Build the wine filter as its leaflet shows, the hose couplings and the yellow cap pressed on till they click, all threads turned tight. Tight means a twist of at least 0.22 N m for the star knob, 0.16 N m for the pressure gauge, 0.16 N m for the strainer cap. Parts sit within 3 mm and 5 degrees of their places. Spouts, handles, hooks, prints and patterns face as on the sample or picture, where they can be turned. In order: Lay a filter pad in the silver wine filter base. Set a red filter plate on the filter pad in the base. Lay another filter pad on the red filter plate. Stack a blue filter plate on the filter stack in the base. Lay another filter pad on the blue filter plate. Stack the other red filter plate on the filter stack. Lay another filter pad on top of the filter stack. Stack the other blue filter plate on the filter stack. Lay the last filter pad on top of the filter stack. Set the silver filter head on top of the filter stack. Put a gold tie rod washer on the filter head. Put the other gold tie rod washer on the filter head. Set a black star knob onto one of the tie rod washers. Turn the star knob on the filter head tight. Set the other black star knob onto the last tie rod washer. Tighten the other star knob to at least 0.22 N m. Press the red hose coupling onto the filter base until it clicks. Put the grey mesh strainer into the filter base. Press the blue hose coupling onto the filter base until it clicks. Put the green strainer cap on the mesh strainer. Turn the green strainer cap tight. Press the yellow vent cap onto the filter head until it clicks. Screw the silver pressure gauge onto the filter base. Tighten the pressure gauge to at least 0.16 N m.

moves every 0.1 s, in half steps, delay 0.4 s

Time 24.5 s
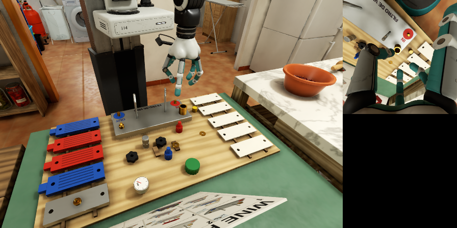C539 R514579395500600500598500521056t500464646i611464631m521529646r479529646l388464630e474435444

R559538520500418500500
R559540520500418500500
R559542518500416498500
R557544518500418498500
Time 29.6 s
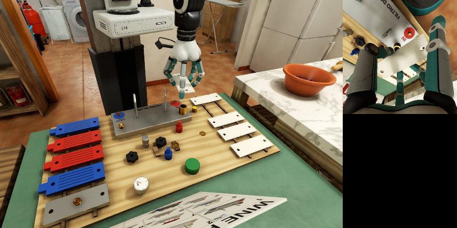C539 R511579394501600498599499512056t500464646i598468642m521530646r479529646l410470645e473435443

R439498484500580500500
R441508484500576498500
R451520488500562498500
R466532491500542500500
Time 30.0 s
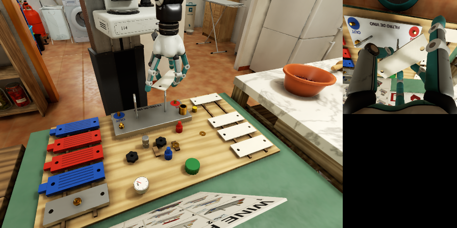C539 R498575390501600498587498451056t500464646i598468642m521530646r479529646l410470645e466432445

R482532495500524500500
R492520498500510500500m499494499r502493498l501501500
hold
R498500502
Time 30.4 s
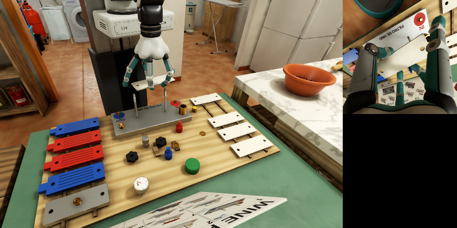C539 R486577386501600498548497412056t500464646i598468642m521530646r479529646l410470645e462432443

hold
hold
hold
R498502500
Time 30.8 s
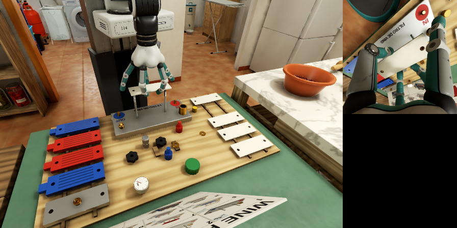C539 R483582386501600498537498407056t500464646i598468642m521530647r479529646l411471645e462434439

R496504500
R496508500500498500500
R498512500
R498514500
R498518502
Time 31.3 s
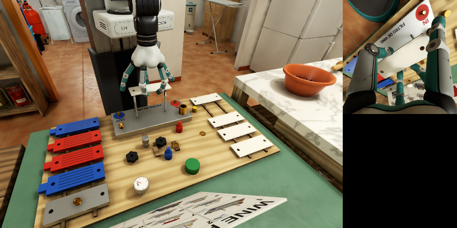C539 R483582386501600498538498407056t500464646i598468642m522530647r479529646l411471645e462434439

R498526502
R498534502
R498530502
R498520502
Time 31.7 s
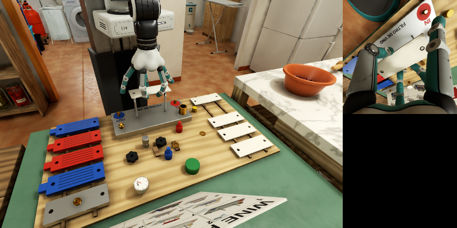C539 R483585385501600498538498408056t500464646i598468642m522530647r479529646l411471645e463435437

R498512502
R498508500
R498506500
hold
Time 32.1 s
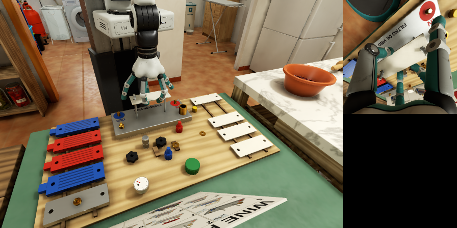C539 R483591385501600498538498408056t500464646i598468642m522530647r479529646l411471645e465439431

hold
hold
R498506502
R498518502
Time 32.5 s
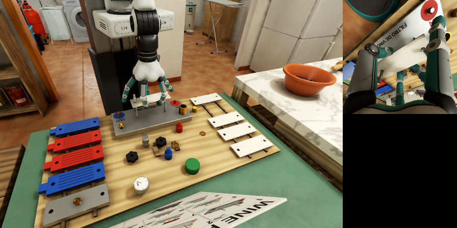C539 R483594385501600498538498408056t500464646i598468642m521530647r479529646l411471645e466440430

R498538502
R498554502
R498556502
R498548502
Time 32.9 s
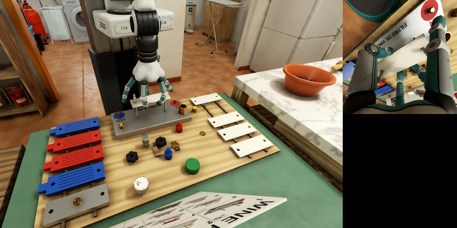C539 R483594385501600498538498408056t500464646i598468642m521530647r479529646l411471645e466441429

R498532502
R498516502
R498506502
hold
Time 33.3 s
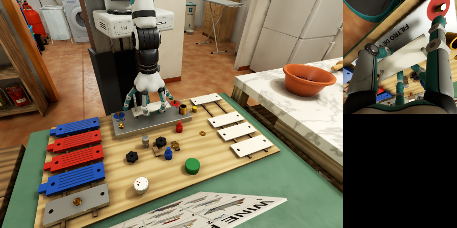C539 R483605385501600498538498408056t500464646i598468642m521530647r479529646l411471645e469447421

hold
Rt500504499i501500499m500497499r501497499
R498502500498498498500t500500499i501500500m500499500r500499500
Rt500499500m500501500r499500500
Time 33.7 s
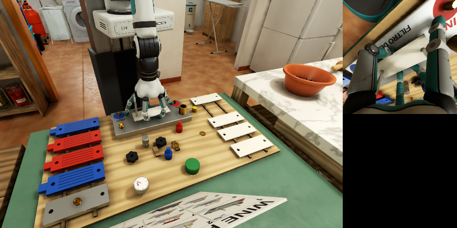C539 R483610385501600498538498408056t500464646i598468642m521530647r479529646l411471645e470451418

R498500502m501501500r499500500
R498496502500500500500t500499501r499501500
R498490502500502500500t500498501m502501500l498499499
R498472500t500497500m502502500r498501500
R498452500m501501500r499501500
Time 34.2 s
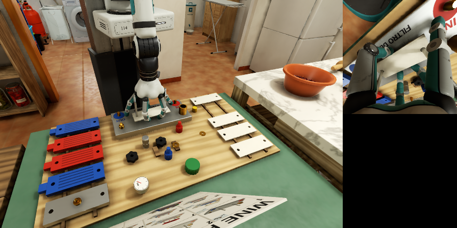C539 R483610385501600498539497408058t500463646i597468642m521531647r479530646l411471645e470451418

R496432500500504500500t500499500i505498497r499501500l493498497
R492414498500508500500i509497493l486495492
R486402495500518500500i510497493l485495490
R478400491500530500500i509497493l488496491
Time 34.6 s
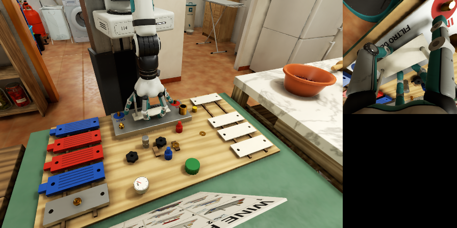C539 R483607385501600498538498408062t500461647i598468641m523532647r478531646l410471644e469449420

R465406483502548498500t500499500i506498494r499500500l490497492
R455418476502566498500i504499496
R449442472502578500500i503499497
R447466472502582500500l498499498
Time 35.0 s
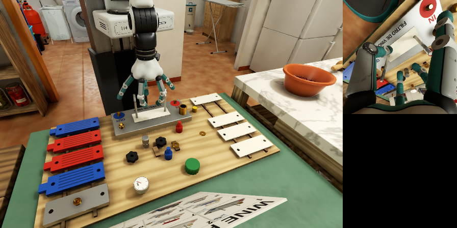C539 R482589385501600497531497405064t500460647i606466635m523533647r477532647l398467638e464438433

R445486472502582498500
R445500472502582498500
R443512472502582500500
R445520470500582500500
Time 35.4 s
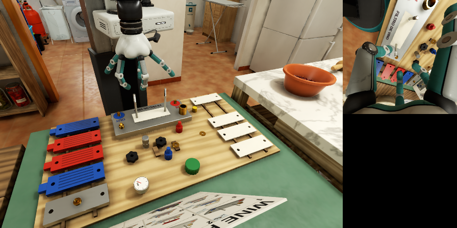C539 R474573381501600497493498400065t500459647i611464630m523533647r476532647l389464630e456431444

R445526472500582500500
R445530472500582500500
R445536472500584500500
R445540472500584500500
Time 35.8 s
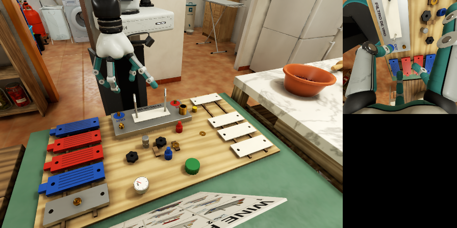C539 R461571374501600499429500429065t500459647i612463629m523533647r476532647l387463629e452432441

R445544472500582500500
R445548474500582500500
R445552474500582500500
R447554472500582500500
